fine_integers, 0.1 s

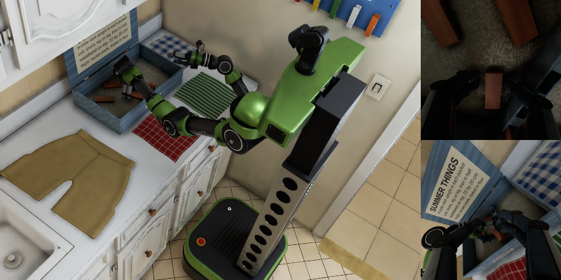R 628 -99 222, 89 12 -43, -24 -69 -68, 32, tips 0 -25 145, 12 24 147, -12 24 146. L 739 58 25, 0 1 -100, 33 -95 -1, 38, tips 0 29 145, 12 -27 146, -12 -27 146. Base. Camera -259 1169 1539, 28 -58 -77, -79 -59 15
62843,-9877,22227,-21552,8119,-12723,3195,0,-2502,14544,1151,2385,14658,-1151,2421,14631,73906,5834,2500,-30902,-5190,36,3839,0,2852,14531,1151,-2664,14622,-1152,-2729,14646,0,0,0

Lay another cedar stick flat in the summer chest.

62843,-9876,22221,-21552,8119,-12723,3206,0,-2423,14538,1152,2396,14653,-1152,2431,14625,73905,5829,2506,-30903,-5189,37,2913,0,2353,14531,1151,-2264,14622,-1152,-2229,14646,1,1,0
